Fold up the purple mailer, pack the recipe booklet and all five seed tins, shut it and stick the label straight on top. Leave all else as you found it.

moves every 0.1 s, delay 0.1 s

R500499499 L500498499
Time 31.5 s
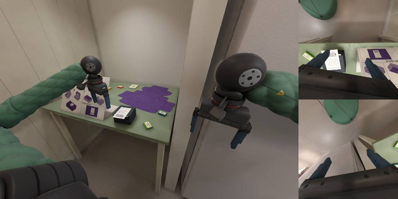C529 R552571308500600500415500553110e663565276 L431578372500600500415500553110e331578320 E533528

E490504
E465512
E431524
E401534
E387539
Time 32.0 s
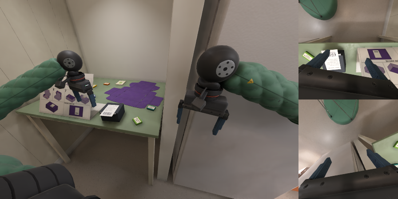C535 R526568320500600500404500526110e641563323 L391575346500600500403500526110e311575266 E516534

E393537
E418529
hold
hold
hold
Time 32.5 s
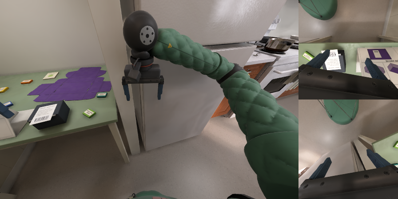C542 R493566324500600500400500492110e600560365 L358572303500600500400500492110e309572202 E496541

hold
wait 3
R502498499
R502496499 L502496499
R501493499e499497500 L502493499e499493501
R501490499e498493500 L501489499e500488501
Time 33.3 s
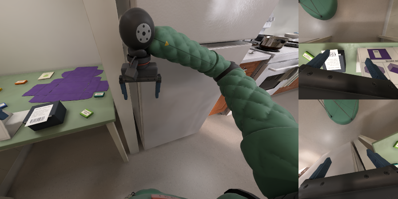C542 R492565324500600500400500492110e600559366 L357572302500600500400500491110e309572200 E495541

R501487499e499490500 L501486499e500485500
R501484499e499487500 L501483499e499483500
R501480499e499484500 L501480499e499480502
R501477499e498482501 L501477499e499479503
R501475499e497480501 L501474499e499477504
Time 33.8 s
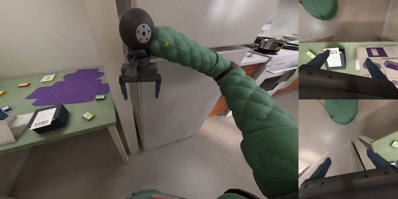C542 R492565324500600500400500492110e600558366 L357572302500600500400500491110e309571200 E495541

R501478499e498482501 L501477499e499480503
R501481499e499484500 L501480499e500481502
R501479499e499482500 L501478499e500478502
R501476498e498480500 L501476499e500475501
R501475498e498480500 L501475499e499475501
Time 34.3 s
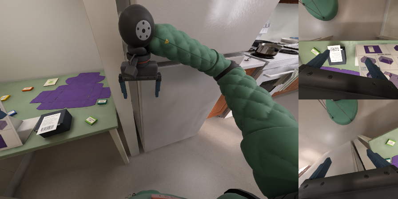C542 R492564324500600500400500492110e599557366 L357571302500600500400500491110e309571201 E495541

R501476499e499480500 L501475499e499476502
R501479499e499482500 L501478499e499478501
R502481499e499484500 L501480499e500479501
R502479499e499483500 L501478499e500478501
R501477499e499481500 L502476499e500476502
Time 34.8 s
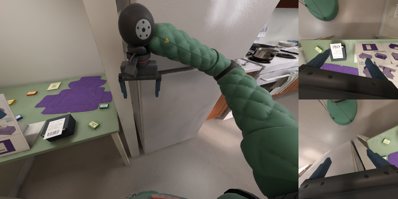C542 R493564324500600500400500492110e600557366 L357571302500600500400500491110e309571201 E495541

R501475499e498479501 L502475499e499475502
R501479499e498482500 L501479499e499477501
R501483499e498486500 L501482499e500481501
R501479499e498483500 L501479499e500479502
R501476499e498480500 L501476499e499476502
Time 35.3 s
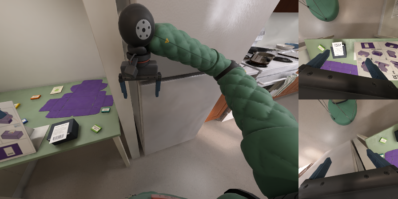C542 R492564324500600500400500492110e599557366 L357571302500600500400500491110e309571200 E495541

R501478498e498482500 L501477498e499478502
R502482498e499486500 L502481498e500481502
R502479499e499483500 L502479499e500479502
R501478499e499481500 L501477500e500476502
R501477499e498481500 L501476499e499475501
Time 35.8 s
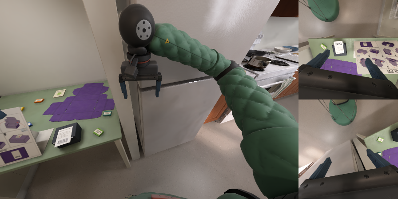C542 R493564324500600500400500492110e600557366 L358571302500600500400500491110e309571200 E495541

R501478499e498482500 L501477498e499476501
R501480499e498484500 L502480499e499479502
R501480498e498484500 L502480499e499480503
R501480499e498484500 L501480499e500479502
R502479499e499482500 L501478499e500478501
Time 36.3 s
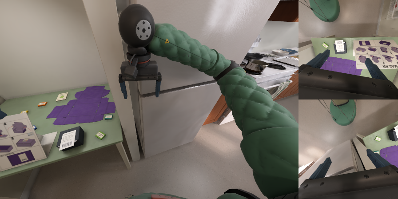C542 R492564324500600500400500492110e600557366 L358570302500600500400500491110e309571200 E495541

R502476498e499480500 L501475499e499475502
R502477498e498481501 L502477498e500476502
R501477499e498481501 L502477498e499477502
R501480499e498484500 L501479499e499479502
R501481499e498485500 L501480499e500479502
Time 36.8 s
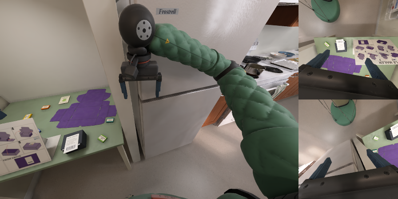C542 R493563324500600500400500492110e600557366 L358570302500600500400500491110e309571200 E495541

R501479499e498483500 L501479499e500477502
R501476499e498480500 L502476499e499475502
R502477498e499480500 L502476499e499476503
R502477498e499480500 L502476499e499476503
R502476499e498481500 L501475499e499475502
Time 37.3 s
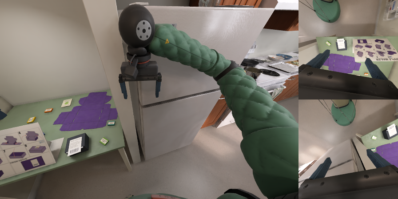C542 R493564323500600500400500492110e600557365 L358571302500600500400500491110e309571200 E495541

R501477499e498482501 L501477498e500475502
R501479499e498482500 L501479499e500476501
R501483498e499484500 L502482499e500477500
R501486499e499488500 L502485499e499481500
R502489499e499493500 L502489498e499487501
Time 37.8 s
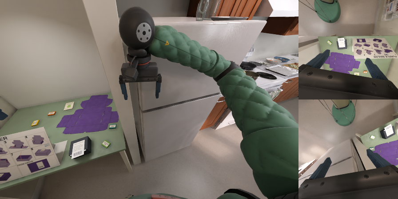C542 R493566323500600500400500492110e600559365 L358573302500600500400500491110e309572199 E495541

R502491499e498496500 L501491498e499491502
L501494499e499495502
hold
hold
hold
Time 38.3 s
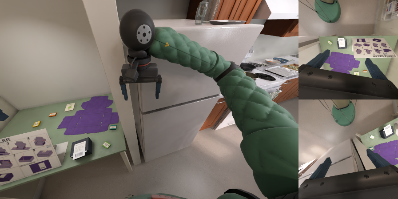C542 R493566324500600500400500492110e600560365 L357573301500600500400500491110e309573199 E495541

R501497498 L502496499
R501491498e498495501 L502490499e499489503
R502483499e498487500 L502482499e499481502
R502476499e499480500 L502476498e499474502
R502472498e497478501 L502472498e498474504
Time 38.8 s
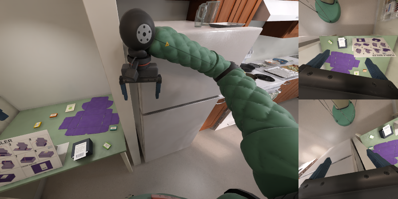C542 R493565323500600500400500492110e600559365 L358572301500600500400500491110e309573199 E495541

R501476498e497482501 L501475498e499478505
R501478499e497482501 L501476499e499478504
R501478499e498482500 L501478499e500475502
R502482499e499484500 L502481499e500476500
R502490498e500492500 L502489499e500483501
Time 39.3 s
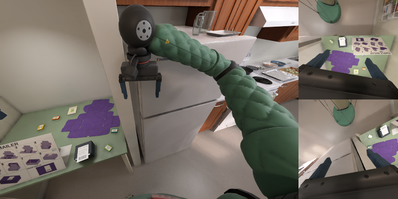C542 R493565323500600500400500492110e600559365 L358572301500600500400500491110e309573199 E495541

hold
hold
hold
hold
R495515490493499503460e509498497 L493518500506498495460
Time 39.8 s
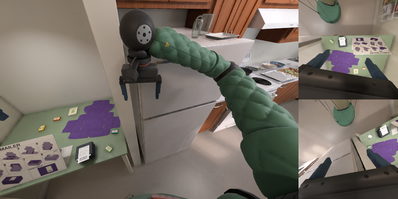C542 R493566323500600500400500492110e600560365 L358573302500600500400500491110e309573199 E495541

R489531480486499505460 L485537503512495491460
R487535474483499506460e516495494 L482544504515494490460
R486531473483499507460e516499495 L484539507514495490460
R487527474483500507460e506524496 L486537510514496491460e518531471
R486527472482500507460e496548498 L488538515514496492460
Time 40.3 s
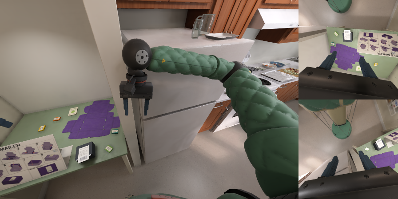C542 R485582312491595471401488492043e606564364 L349593306516596524403520485064e319593180 E495541

R486521473482501508460e494547495 L490533518514497493460
R487519473483501508476e495546494 L492531518513497493460
R486516471483501508500e495544494 L494529519513497494476
R485511470483501507500e492544493 L495526520512497495500
R485508471483502507500e492544491 L496524522512498495500
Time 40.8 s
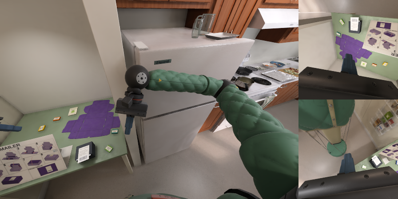C542 R477593297478579443404473500000e604587360 L344611316526585546407535487000e327606172 E495541

R486506473484502507500 L497524523511498496500
R487504475484503507500 L499523525511498496500
R487501477483503507500 L501520527510499497500
R486500477482504507500 L501521529510499497500
R486497478483504507500 L502520531509498498500
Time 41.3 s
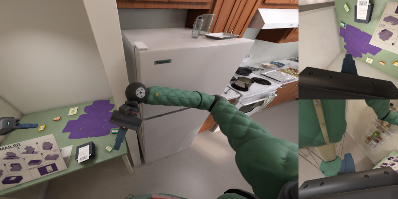C542 R469595284466555423408464515000e602609353 L343623331530573561410543492000e330614175 E495541

R486495479483505507500 L503520532509498499500
R486494482483505506500 L504518532508499499500e494504521
R487493485483505506500 L505518533507499499500
R487492488484505506500 L506516534506499500500
R487492489484506505500 L507516536505499501500
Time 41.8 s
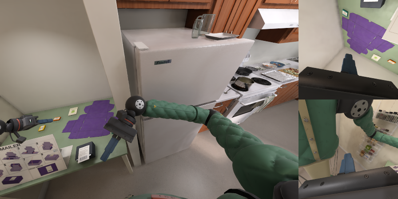C542 R461592276455525415414462534000e599630343 L345634349530564570411546496000e328617185 E495541

R487491491483507505500 L508516538505499501500
R487491494483507505500 L509516540504499502500
R487491496483507504500e493530477 L509516540
R487491499483507503500 L510515541501500503500
R488492501485507503500 L510514540501500503500
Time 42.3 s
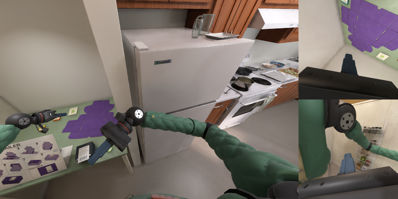C542 R453588273443495418422470556000e597646330 L349644371528562574410543497000e322617204 E495541

R489494503486507503500 L510513539500499504500e494498546
R490495504487507502500 L509512536499499504500e499505545
R490496505487506501500 L509511535498499504500e516532545
R489498507486507501500 L512514540497500504500e531554551
R489499510485508501500 L513514544496500505500e529544557
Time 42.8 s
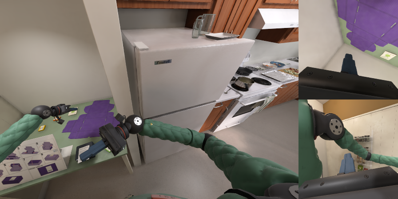C542 R445586277433471431432486572000e595658317 L354653394523566572407537496000e327628227 E495541

R489501513485508500500 L514514546495499506500e523526561
R489502514486508500500 L513514546493498507500e521516562
R489504514487508500500 L513514545492499507500
R490506515487508499500 L513513543491499507500
R490508515487507498500 L512513543490498508500
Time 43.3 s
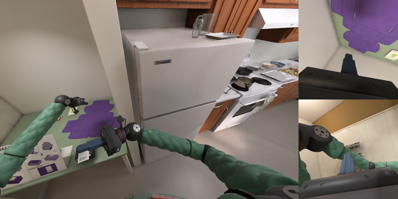C542 R439589284425458449442505582000e593668303 L359661416514577563404526490000e338637257 E495541

R491511516488507498500 L512514543489498508500
R491513517488508497500 L513514544488498508500
R491516518488508497500 L513515545486498509500
R493518518489507497500 L512515544485498510500
R493519518489507496500 L512514544484497510500
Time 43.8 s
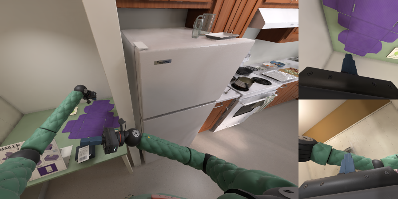C542 R434597294417453470454526585000e593674292 L365670441500591543402507483000e354634291 E495541

R493519517490506496500 L512512540484497509500
R495516513493505496500 L510509531487498508500
R498509506496503498500 L506504517493499505500
hold
hold
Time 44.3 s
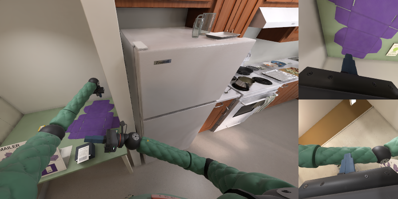C542 R430604299413454481462538584000e593675287 L368675454488596525402493480000e367626313 E495541

L500498497500500500500
hold
hold
hold
R502498499 L502497499
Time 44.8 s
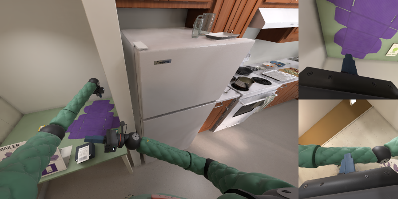C542 R431604300413454481462538584000e594675287 L368675455489596524402493480000e368626314 E495541

R503497499 L502496498
hold
hold
hold
hold
hold
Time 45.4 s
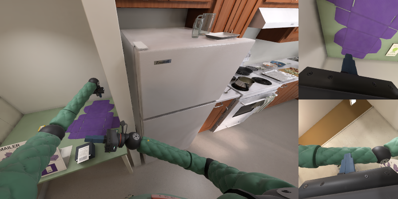C542 R431603300413454481462538584000e594675288 L369675454489596525402493480000e368626314 E495541

B500503500
B500508500
B500512500
R498499498 B499516500
B499521500
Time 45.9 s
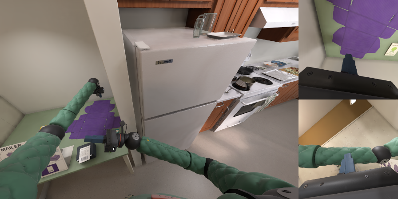C542 R431603300413454481462538584000e593675288 L368675454488596524402493480000e367626313 E495541

B499526500
B499530501
B499533501
B499536500
B499540500
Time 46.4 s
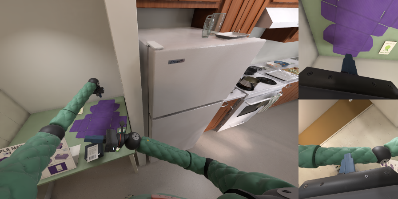C542 R431603300413454481462538584000e593675288 L368675454489596525402493480000e368626313 E495541

B499543501
B499546501
B498549500
B498551500
B498553501
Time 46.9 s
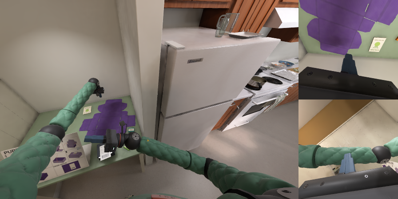C542 R431603300413454481462538584000e593675288 L368675454489596524402493480000e368626313 E495541

B499554501
B499555501
B498556501
B498556501
B498556501
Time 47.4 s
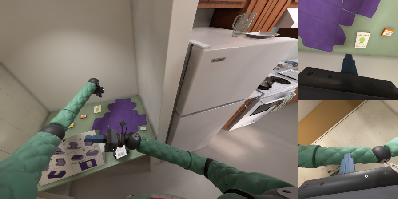C542 R431603300413454481462538584000e594675288 L369675454489596524402493480000e368626313 E495541

B498556500
B498555500
B499555501
B499552501
B498550501
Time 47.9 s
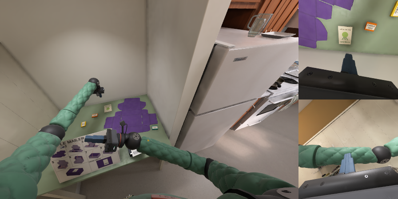C542 R431603300413454481462538584000e594675288 L369675454489596525402494480000e369626314 E495541

B498548500
B499546500
B499542501
B499540501
L502498499 B499537500
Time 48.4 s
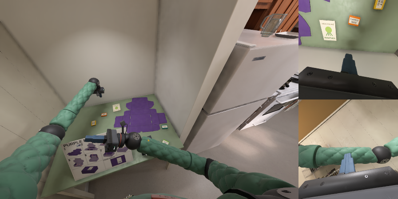C542 R432603300413454481462538584000e595675288 L369675454489596525402493480000e369626314 E495541

B499533500
B499529500
B499524500
B499521500
B500516500
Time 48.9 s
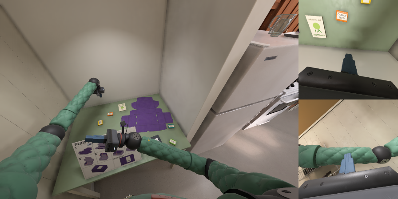C542 R432603300413454481462538584000e595675287 L369675454489596525402494480000e369626314 E495541

B500511500
B500507500
hold
hold
hold
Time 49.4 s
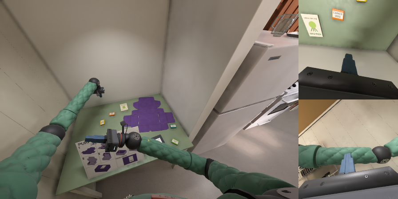C542 R432603300413454481462538584000e595675287 L369675454489596524402493480000e369626314 E495541

hold
hold
R500499502499501500500 L502498498500501500500
R502500522495506499500 L510496496500504501500
R505502543490511498500 L519495495500507502500
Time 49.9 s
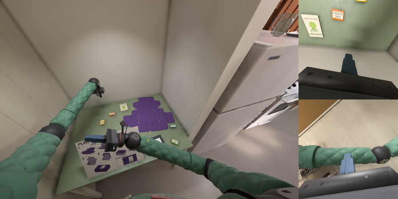C542 R431604304412454486465541584000e594675287 L370675454489596525402493483000e368627313 E495541

R507504551488513497500 L523494494499508502500
R507505552487514497500 L523494494499508502500
R507507553488514497500 L522494493500508502500
R507510551488514497500 L521495492500508502500
R508512551488514497500 L520494492499507502500
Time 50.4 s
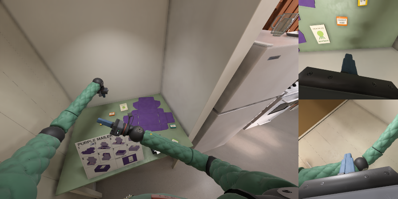C542 R434608332410460518488561579000e597672291 L382673451489596526401489498000e367629311 E495541

R509513551488514497500 L519493493499507502500
R510515551488514497500 L520493492500508501500
R511517551487513496500 L520494491500507501500
R513518550487513496500 L520495491499507502500
R514520550488514496500 L520495492499507502500
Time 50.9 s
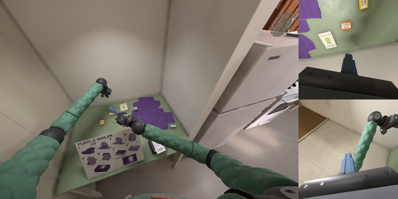C542 R439617361416473547510577563000e601667300 L392670447489596526402486511000e367630310 E495541

R515522548488514496500 L520496491500507502500
R515522547488513496500 L519495491500507502500
R517523547488514496500 L519495491499507502500
R518525545488514496500 L518496491499507502500
R520526544488514496500 L519496491500507502500
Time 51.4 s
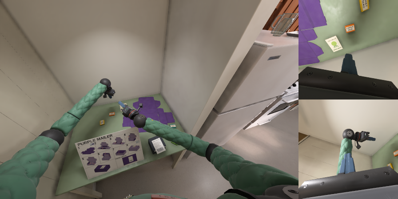C542 R447630387429491570529587540000e601663306 L402669443489596527405482524000e367631308 E495541

R521526543488513496500 L518496491500507502500
R522527541487513496500 L519496491499508502500
R524527540487513495500 L519498491499508502500e504498506
R525528539487514495500 L519498491499508502500
R527530537487514495500 L517498492499508502500
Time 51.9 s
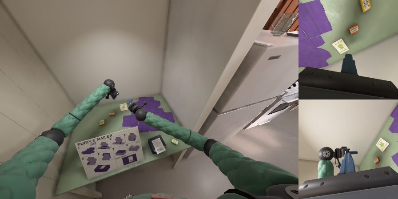C542 R458645410449515585542590510000e600659311 L411668438489596527410479538000e366631308 E495541

R527529534488513496500 L518499492499508501500
R529528532488513496500 L517500492499508501500
R529528529487513495500 L517501492499508502500
R529527527487513495500 L517501493499508502500
R531527526487513496500 L516502493499508502500
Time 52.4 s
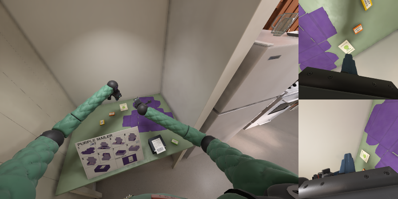C542 R473662427472538588548585478000e597657316 L420669435490596527417477551000e367631308 E495541

R532527524487513496500 L515503493499509502500
R534527522487512495500 L516504494498510501500
R533525519488512495500 L515504495498509501500
R535524518488512495500 L515505495498509502500
R536523516487512495500 L515506495498510502500
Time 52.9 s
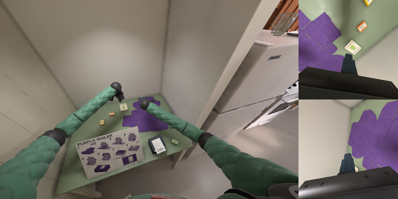C542 R490677439495559580547572449000e594654319 L428673432492596526428476565000e369632309 E495541

R538522514486512496500 L514508496498511501500
R538522511486512496500 L514509497498511501500
R538520509487512495500 L514510498498511501500
R538518508487512495500 L514512499497512501500
R540516507486512496500 L513514500497513501500
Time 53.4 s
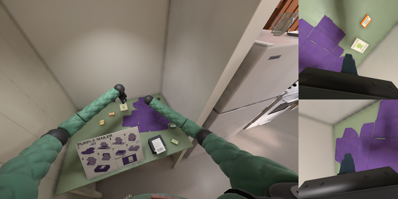C542 R512690447519578559537550422000e592651323 L435680432495597522446479582000e371632311 E495541

R543515506486512496500 L512515501497514501500
R543513503486511496500 L511516502496514502500
R542510501486511496500 L512516503496514502500
R545507500486511497500 L512519504496515501500
R547505499485511497500 L510523505495517501500
